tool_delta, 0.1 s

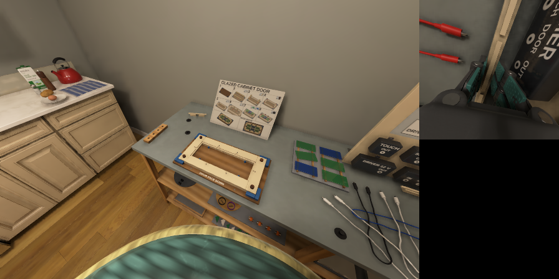R 1020 587 233, 6 99 13, 48 -14 87, 19. Base. Camera 618, 0 68 73, 100 0 0

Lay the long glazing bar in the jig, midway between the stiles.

R498503459500500500490 B500500500
